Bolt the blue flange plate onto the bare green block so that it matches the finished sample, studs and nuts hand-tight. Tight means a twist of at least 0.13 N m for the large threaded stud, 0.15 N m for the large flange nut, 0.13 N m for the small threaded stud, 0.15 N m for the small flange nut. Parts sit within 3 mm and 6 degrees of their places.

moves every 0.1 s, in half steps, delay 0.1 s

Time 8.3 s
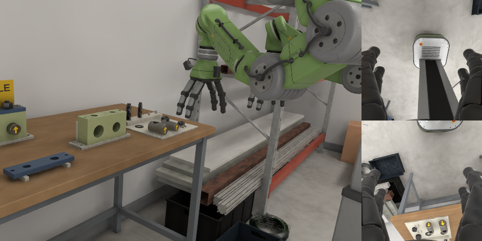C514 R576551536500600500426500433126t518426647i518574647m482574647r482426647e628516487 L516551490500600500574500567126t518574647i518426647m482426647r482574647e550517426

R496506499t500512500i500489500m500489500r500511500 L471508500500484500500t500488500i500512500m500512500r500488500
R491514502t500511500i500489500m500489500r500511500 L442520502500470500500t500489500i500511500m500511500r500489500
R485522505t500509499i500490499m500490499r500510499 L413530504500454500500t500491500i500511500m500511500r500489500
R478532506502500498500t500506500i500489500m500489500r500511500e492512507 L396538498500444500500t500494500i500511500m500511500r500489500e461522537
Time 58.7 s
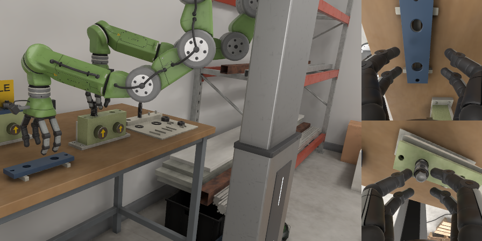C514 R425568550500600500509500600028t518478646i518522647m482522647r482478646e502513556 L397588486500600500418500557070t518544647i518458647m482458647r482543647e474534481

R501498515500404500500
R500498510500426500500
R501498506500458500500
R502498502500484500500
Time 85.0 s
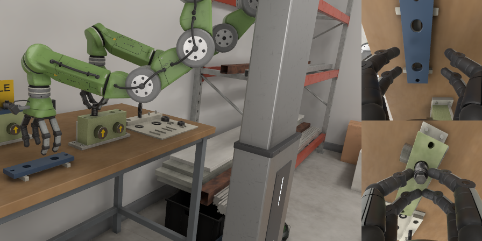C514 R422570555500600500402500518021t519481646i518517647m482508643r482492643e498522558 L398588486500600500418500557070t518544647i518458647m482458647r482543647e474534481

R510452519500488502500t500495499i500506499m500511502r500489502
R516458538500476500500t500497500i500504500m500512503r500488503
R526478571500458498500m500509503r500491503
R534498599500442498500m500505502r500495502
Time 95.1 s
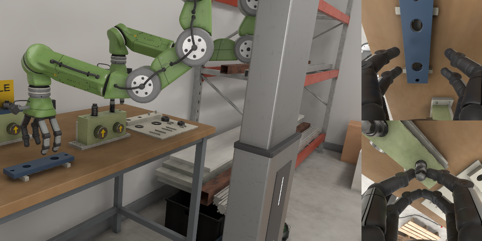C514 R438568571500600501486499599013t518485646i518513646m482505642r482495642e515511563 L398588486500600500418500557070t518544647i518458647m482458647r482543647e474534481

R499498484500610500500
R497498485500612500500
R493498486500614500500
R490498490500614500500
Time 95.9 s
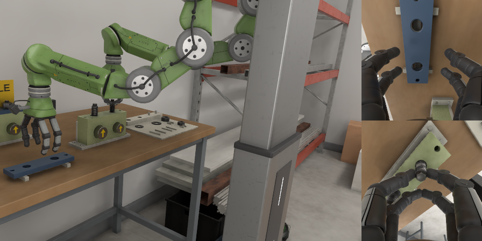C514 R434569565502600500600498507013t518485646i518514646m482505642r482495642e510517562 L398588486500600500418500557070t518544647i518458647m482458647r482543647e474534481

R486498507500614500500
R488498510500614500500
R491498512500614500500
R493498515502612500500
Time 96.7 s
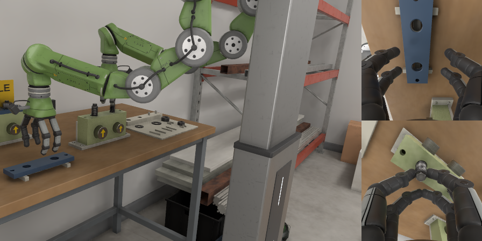C514 R430569570500600499497499400013t518485646i518514646m482505642r482495642e505521564 L397588486500600500418500557070t518544647i518458647m482458647r482543647e474534481

R511498515500614500500
R514498513500614500500
R516498512500614500500
R518498510500612500500
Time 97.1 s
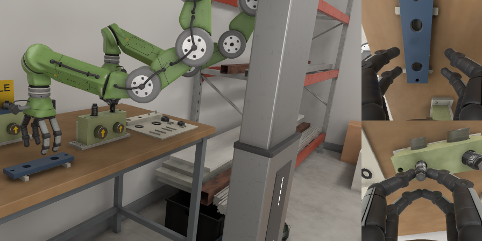C514 R431569573499600499424499435013t518485646i518514646m482505642r482495642e506524565 L397588486500600500418500557070t518544647i518458647m482458647r482543647e474534481

R519498506500614498500
R520498502500612498500
R519498498500612500500
R519498496500610500500
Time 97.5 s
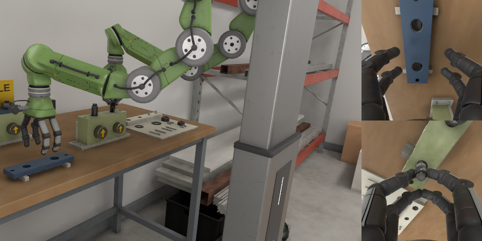C514 R434569574499600500401499512013t518485646i518514646m482505642r482495642e508528566 L397588486500600500418500557070t518544647i518458647m482458647r482543647e474534481

R518498494500596500500
R514498493500574500500
R509498496500542500500
hold
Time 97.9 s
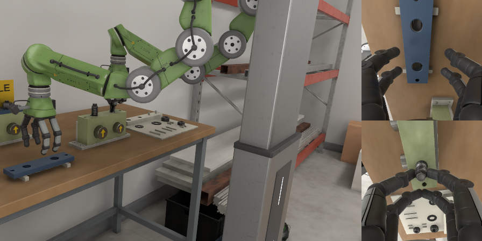C514 R437569573499600501427499568013t518485646i518514646m482505642r482495642e511531565 L397588486500600500418500557070t518544647i518458647m482458647r482543647e474534481

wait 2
R504500501t500512495i500482492m500489494r500512494
Rt499500500i500499500m500499500r500501500
Rt500499500i500501500m500501500r500499500
Rt500498500i500501500m500501500r500499500
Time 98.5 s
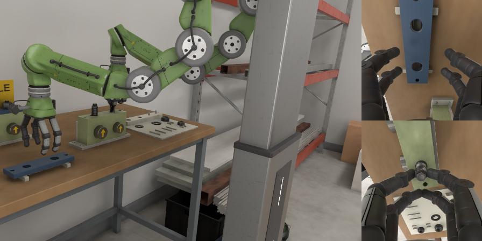C514 R437569573499600501429499570015t518484646i518515646m482506642r482494643e511531565 L397588486500600500418500557070t518544647i518458647m482458647r482543647e474534481

R502500500500496500500t500498500i500501500m500501500r500499500
R502498502500486500500t500498500m500501500r500499500
R497498505500448500500t500499500
R491498506500408500500t500501499i500500499
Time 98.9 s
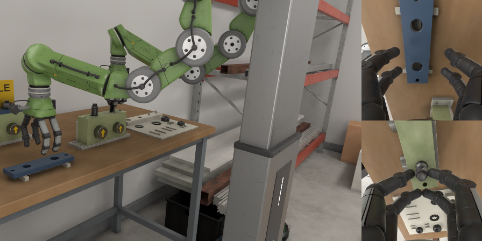C514 R437569573499600501426499567020t518482646i518517646m482508643r482492643e510531565 L398588486500600500418500557070t518544647i518458647m482458647r482543647e474534481

R487498505498388500500
R485498503500384500500t500501500
R486498499500384500500
R487498495500384500500
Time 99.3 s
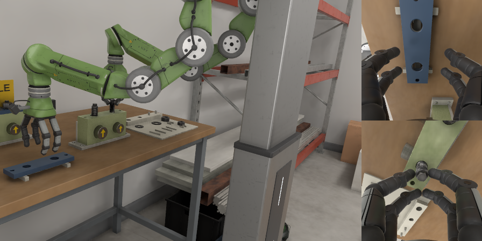C514 R434569574500600500400500498019t518483645i518518646m482508643r482492643e508528566 L397588486500600500418500557070t518544647i518458647m482458647r482543647e474534481

R490498492500384502500
R492498490500386502500
R492498488500386500500
R495498487500384500500
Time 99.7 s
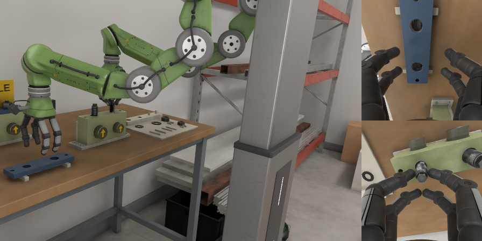C514 R431569572500600499435499424019t518483646i518518646m482508643r482492643e506525565 L397588486500600500418500557070t518544647i518458647m482458647r482543647e474534481

R499498484500384500500
R504498482500384502500
R508498483500384502500
R511498486500384500500
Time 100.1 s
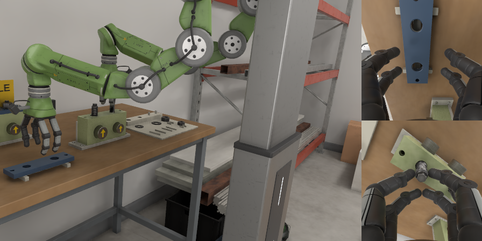C514 R430569569500600499515499401019t518483646i518518646m482508643r482492643e505522564 L397588486500600500418500557070t518544647i518458647m482458647r482543647e474534481

R513498488500384500500
R515498489500386500500
R518498492500384500500
R520498494500384500500
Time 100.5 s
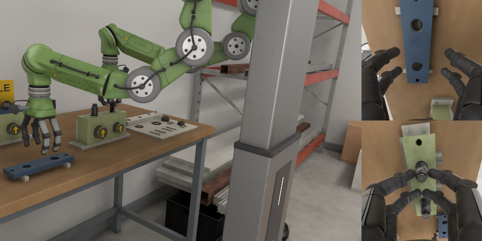C514 R432569566501600500584499446019t518483646i518518646m482508643r482492643e507520562 L398588486500600500418500557070t518544647i518458647m482458647r482543647e474534481

R521498498498384500500
R520498502498384500500
R519498506500384502500
R518498510500386502500
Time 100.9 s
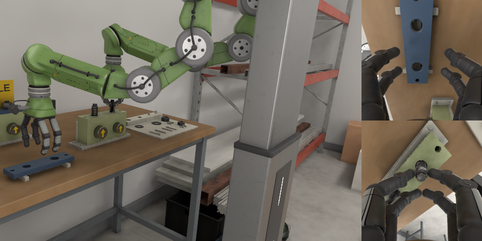C514 R435569566501600500596499528019t518482646i518518646m482508643r482492643e511519562 L397588486500600500418500557070t518544647i518458647m482458647r482543647e474534481

R516500514500384500500
R513500515500384500500
R509500516500384500500
R506498518500388500500
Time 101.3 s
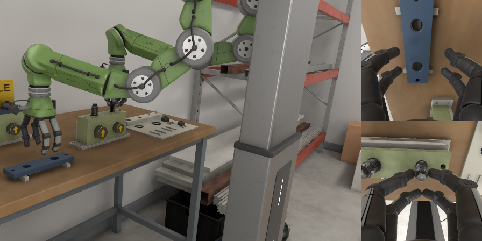C514 R438569568500600500542500591019t518483646i518518646m482508643r482492643e514517563 L398588486500600500418500557070t518544647i518458647m482458647r482543647e474534481

R503498515500404500500
R502498511500426500500
R503498507498458500500
hold
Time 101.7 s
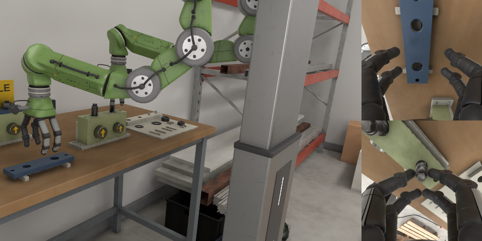C514 R438569571500600500473500596019t518483646i518518646m482508643r482492643e515514564 L397588486500600500418500557070t518544647i518458647m482458647r482543647e474534481

R502498500500498500500
hold
Rt500501501i500500501m500506504r500495504e502478498
R504498501500504500500t500503501i500497501e500480500 Le498502500
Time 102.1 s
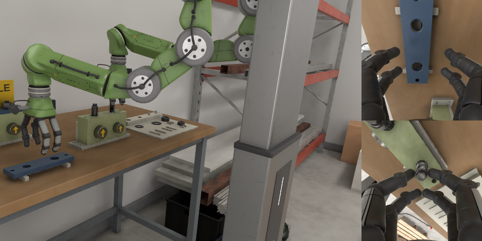C514 R438569571501600500467500594019t518483646i518518646m482508643r482492643e515513564 L397588486500600500418500557070t518544647i518458647m482458647r482543647e474534481

R504498499500510500500t500504501
R505500497500526502500t500501500i500499500m500500501r500501500
R503500495500548502500t500509495i500486494m500486494r500514493
R503500488500580500500t500517491i500476488m500476488r500524487
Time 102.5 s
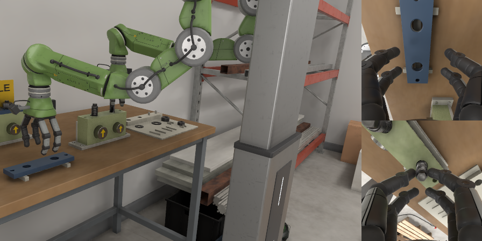C514 R438569571500600500476500597017t518484647i518517647m482513647r482487647e515511564 L398588486500600500418500557070t518544647i518458647m482458647r482543647e474535481

R499498484500606500500t500515494i500479491m500482491r500518491
R497498483500618500500i500481492m500487494r500513494
R495498485500622500500t501513495
R490498488500622500500i500482493r500512495
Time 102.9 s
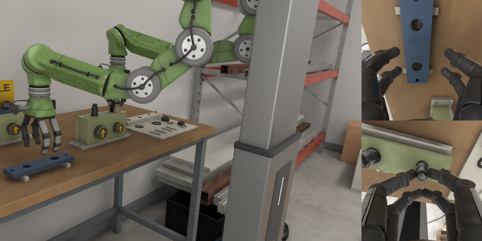C514 R438569568500600500544500590014t518486646i518515646m482506644r482495643e514515563 L397588486500600500418500557070t518544647i518458647m482458647r482543647e474535481

R488498491500622500500t501511495i500483493m500489495r500510495
R487498495500620500500t500510496i500485494m500491496r500509496
R486498497502622500500t500509497i500486495m500492497r500508497
R485498501502622500500i500487495m500493497r500507497
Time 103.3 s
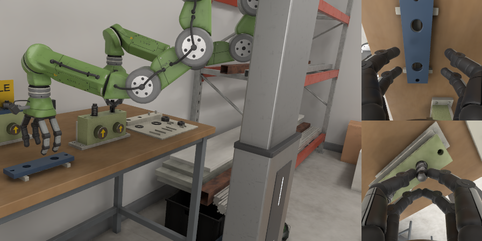C514 R435569566500600500597500522014t518486646i518516646m482506644r482495644e511518562 L398588486500600500418500557070t518544647i518458647m482458647r482543647e474535481

R487498505500620502500t500508496i500488495m500494497r500506497
R488498510500620502500t500507497i500489496m500495498r500505498
R489498512500620500500t500506498i500491497m500496499r500503499
R493498515500622500500t500507497i500490496m500495498r500504498
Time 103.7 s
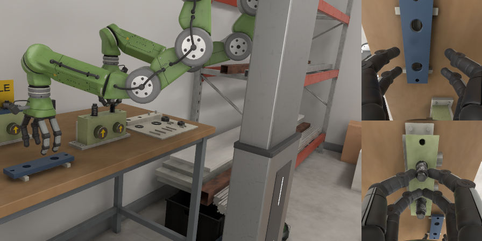C514 R431569566500600500579500438015t518485646i518516646m482507644r482495644e508520562 L397588486500600500418500557070t518544647i518458647m482458647r482543647e474535481

R496498518500622500500i500489496r500505498
R500498518500622500500i500490496
R504498517500620500500
R509498516500620500500
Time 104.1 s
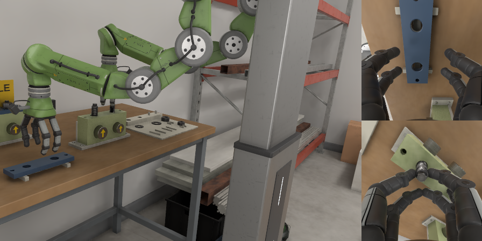C514 R429569570500600500501500400015t518485646i518516646m482507645r482494644e505522564 L397588486500600500418500557070t518544647i518458647m482458647r482543647e474535481

R511498515500620500500t501508497i500489496m500494497r500506497
R516498514500622500500i500488496m500493497
R518498512500620500500
R519498508500620500500
